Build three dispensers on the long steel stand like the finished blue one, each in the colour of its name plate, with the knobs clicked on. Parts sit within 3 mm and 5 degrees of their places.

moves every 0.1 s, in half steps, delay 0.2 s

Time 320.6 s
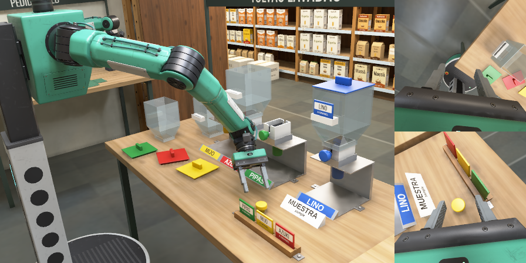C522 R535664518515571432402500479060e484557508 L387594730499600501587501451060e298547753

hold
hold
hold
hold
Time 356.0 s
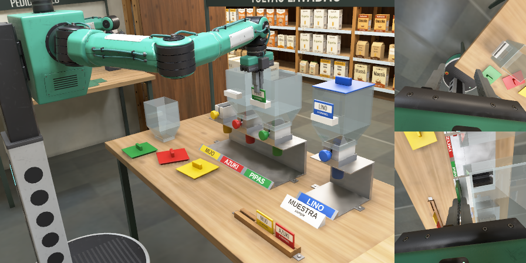C522 R545595570504600503584495553004e480546499 L387594730499600501587501451060e298547753

R498498500500500500509
hold
hold
R498494500
R496476497
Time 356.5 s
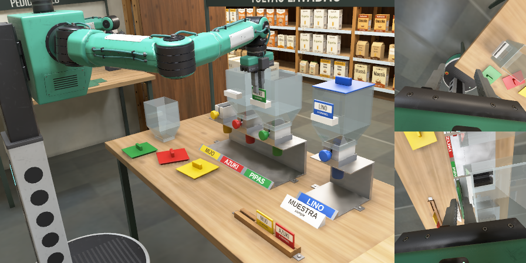C522 R545595570504600503584495553013e480546499 L387594730499600501587501451060e298547753

R496456497
R495440489
R495438479
R496464455
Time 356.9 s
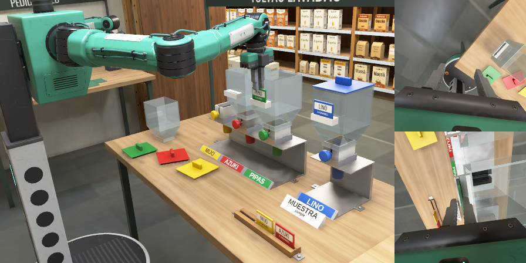C522 R544590570504600503584495553013e480546499 L387594730499600501587501451060e298547753

R499502433e477490465
R501536419
R504556414500500500515
R503568416
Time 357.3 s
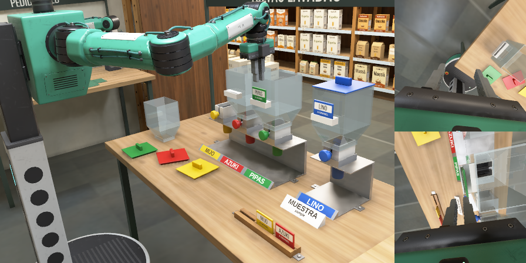C522 R544584562504600503584495553013e477543494 L387594730499600501587501451060e298547753

R503570418
R501572417
R501572417498500502500
R501570417
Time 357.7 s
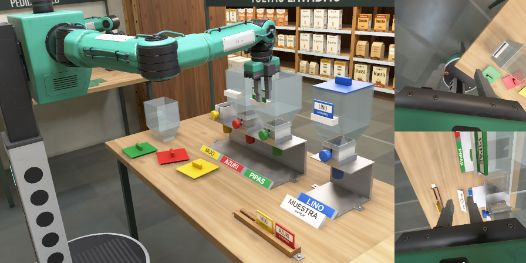C522 R545597544504600503584495554028e470544485 L387594730499600501587501451060e298547753

R501570417498500502500
R501570417498500502500
R501568417498500502500
R501566417
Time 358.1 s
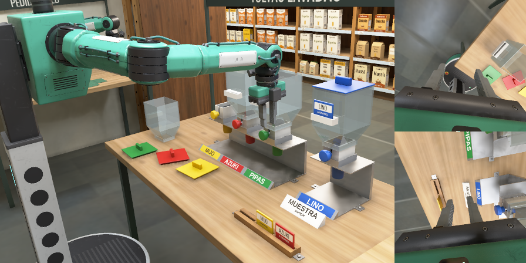C522 R546612527503600501584497554028e464545480 L387594730499600501587501451060e298547753

R499566415
R499566415
R499566415
R499564415
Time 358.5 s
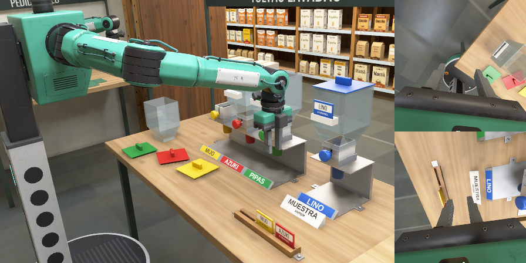C522 R547627510501600501584498554028e462546478 L387594730499600501587501451060e298547753

R500562413
R500562413
R498562413
R497560419
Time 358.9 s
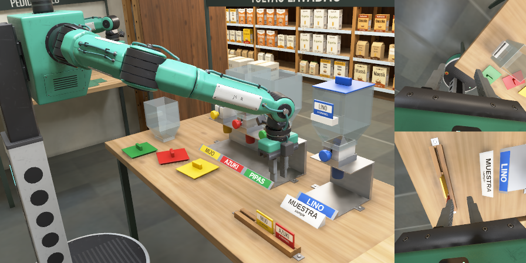C522 R547641492501600501584498554028e462549478 L387594730499600501587501451060e298547753

R498556427e523532525
R499546447e525528528
R500532468e517524523
R496516485
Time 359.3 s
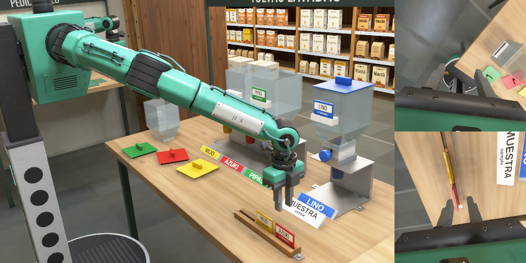C522 R547654475501600501584499554028e465554482 L387594730499600501587501451060e298547753

hold
R498496500500502500500
R498498502
hold
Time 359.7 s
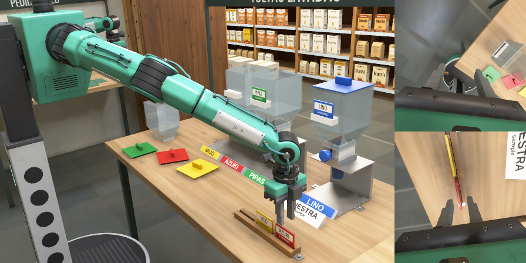C522 R547659470501600500584499554028e467557484 L387594730499600501587501451060e298547753

R498500500
R496510497498500502500
R495524495
R495532495
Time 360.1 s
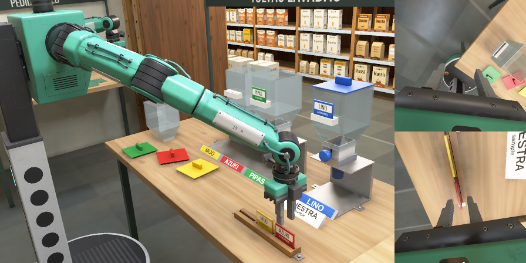C522 R548659470501600500585499553028e467558485 L387594730499600501587501451060e298547753

R496532497
R498526500
R498518502
R498508500
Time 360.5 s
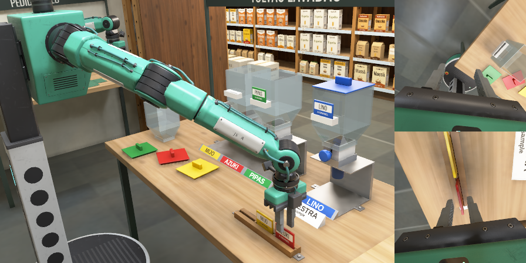C522 R547665469500600500585500553028e469563488 L387594730499600501587501451060e298547753

hold
hold
hold
hold
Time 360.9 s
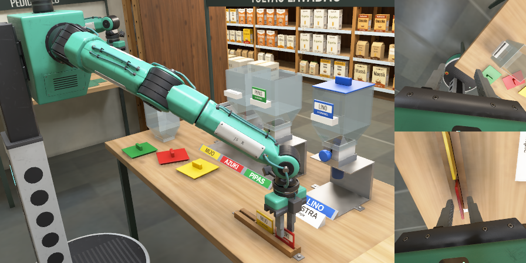C522 R547669469500600500585500553028e470565490 L387594730499600501587501451060e298547753

hold
R498496502
hold
hold
R498496500
hold
R498496502500500500472
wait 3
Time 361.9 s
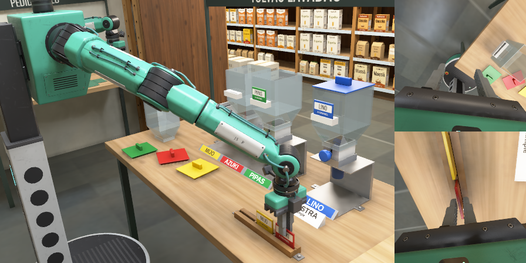C522 R547668470500600500585500553005e470565490 L387594730499600501587501451060e298547753

R498494500
R498478500
R500458500
R518442502
R535432511
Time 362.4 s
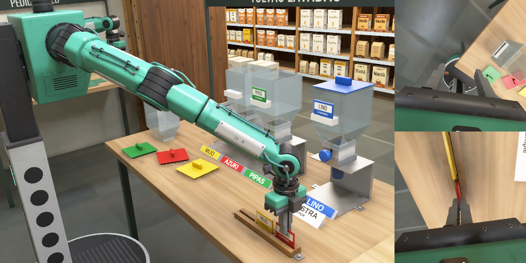C522 R547667469500600499585500553004e469564489 L387594730499600501587501451060e298547753

R535426537
R524424564
R501426581
R480430590
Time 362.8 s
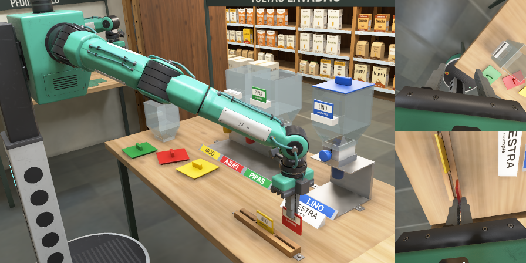C522 R553654473500600500585500553004e470559488 L387594730499600501587501451060e298547753

R467436592
R463442594
R463444596502498500500
R461446596
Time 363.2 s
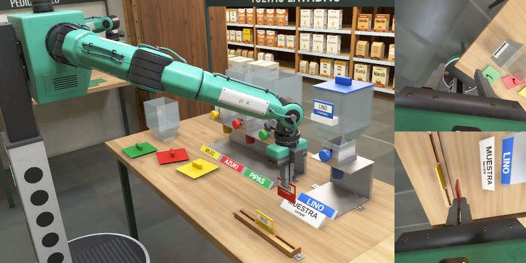C522 R551640490501600499585500553004e465550481 L387594730499600501587501451060e298547753

R461444596
R459446595502500500500
R459446595
R461448596
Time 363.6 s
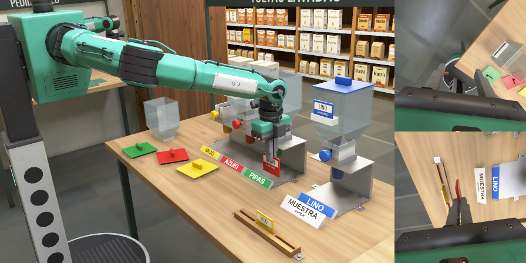C522 R544629510501600500584499554004e460546477 L387594730499600501587501451060e298547753

R463446598502500498500
R465448596
R465446596e524498517
R467448596e531500526
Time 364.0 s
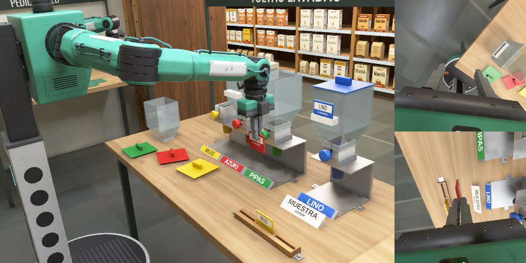C522 R536618530502600500584498554004e460544476 L387594730499600501587501451060e298547753

R468446599e534496529
R470448599500498500500e536504535
R474446599e543502542
R474448599502500498500
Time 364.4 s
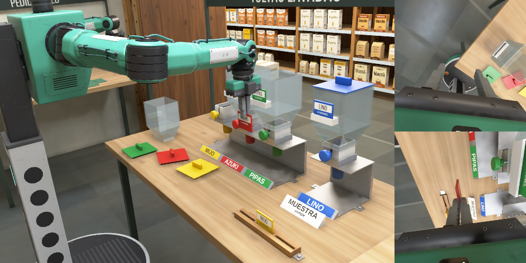C522 R529608550502600501584497553004e465544481 L387594730499600501587501451060e298547753

R478446600502500498500
R478448602
R482452601
R484452601
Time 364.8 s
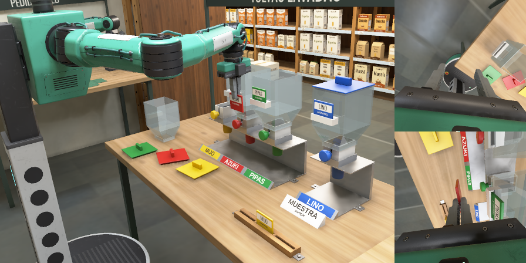C522 R524597571504600502584496554004e474544490 L387594730499600501587501451060e298547753

R487458599500500498500
R490468591
R493486568e529494556
R498500542502500500500
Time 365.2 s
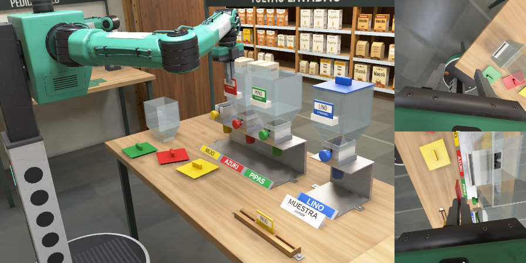C522 R521587592504600502584496554004e484544505 L387594730499600501587501451060e298547753

R500504518
hold
hold
hold
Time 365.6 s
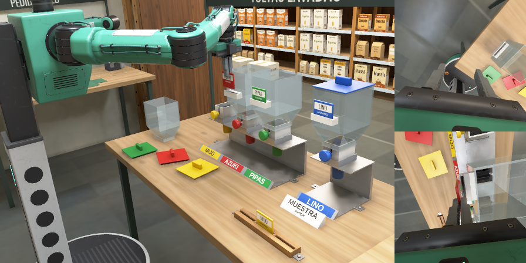C522 R521586603504600502584495554004e488543514 L387594730499600501587501451060e298547753

R498498500
hold
R498500498
hold
hold
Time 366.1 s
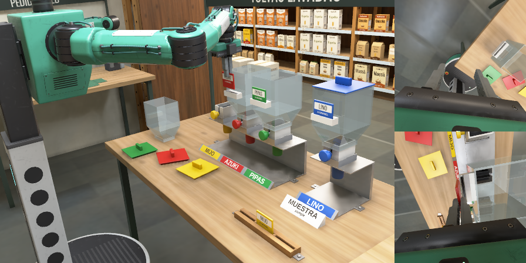C522 R521587603504600502584495554004e488544514 L387594730499600501587501451060e298547753

hold
R508504503
R515508508
R511514508
R504516503
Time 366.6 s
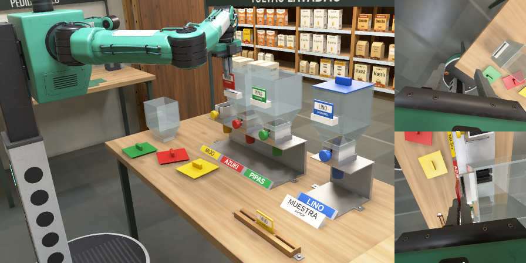C522 R521587603504600503584495554004e488544514 L387594730499600501587501451060e298547753

R498522498
R499524496
R499524496
R498520498
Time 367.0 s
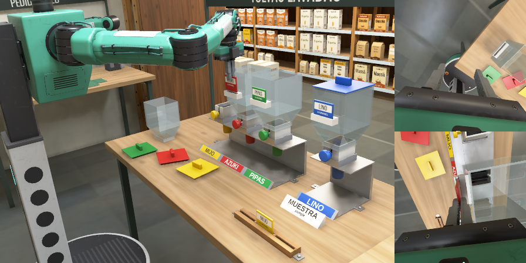C522 R523591604504600502584495554004e489545515 L387594730499600501587501451060e298547753

hold
hold
hold
hold
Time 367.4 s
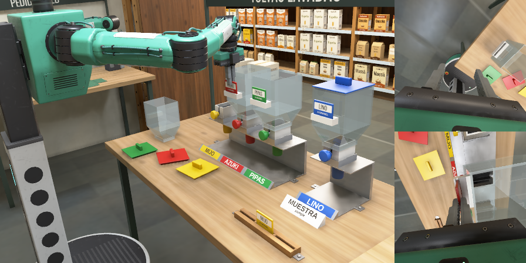C522 R523595604504600503584495554004e489547515 L387594730499600501587501451060e298547753

R498500498500500500510
R498500498500500500509
hold
hold
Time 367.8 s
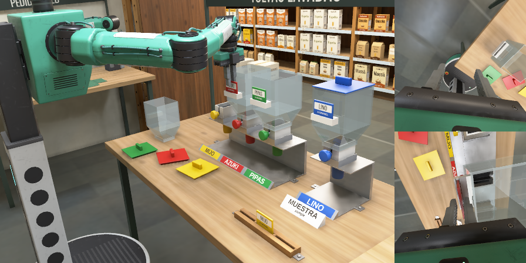C522 R523595604504600503584495554014e489547515 L387594730499600501587501451060e298547753

R498486500
R496466499
R492444501500494500500
R483430504500484500500
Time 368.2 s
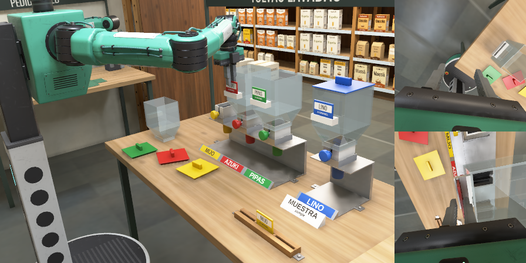C522 R523594604504600503584495554013e489547515 L387594730499600501587501451060e298547753

R467436520500476500500e509472519
R446460539498468500500
R430486555498464500500
R425508560500462502500
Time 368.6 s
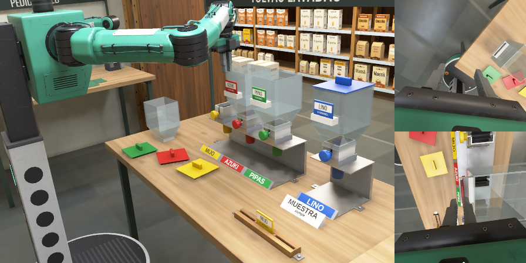C522 R519582606504600503577495564013e489542516 L387594730499600501587501451060e298547753

R425524559500462502517
R430534557500462502500
R430540557500462500500
R432542557500462500500e513518556
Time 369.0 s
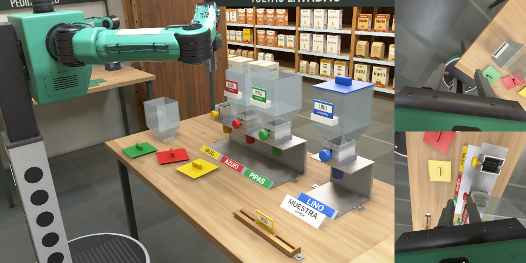C522 R504584619503600503556496582030e492543524 L387594730499600501587501451060e298547753

R434544558498462500500e512516560
R436546558498464502500e511518568
R436550558500464502500e507526566
R438550558500462500500e505526567
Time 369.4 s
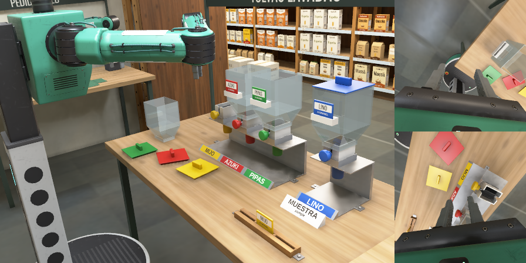C522 R490593631502600502532497595030e495546536 L387594730499600501587501451060e298547753

R442548559500462500500
R444552559500462500500
R449548566500462500500
R454550570500462500500
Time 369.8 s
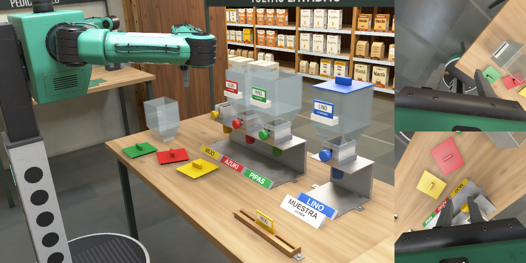C522 R477604644501600501506499600030e496551550 L387594730499600501587501451060e298547753

R460546573500464500500
R463542578500464500500e484518587
R461538577500462500500e480516588
R452536572500462500500e476516586
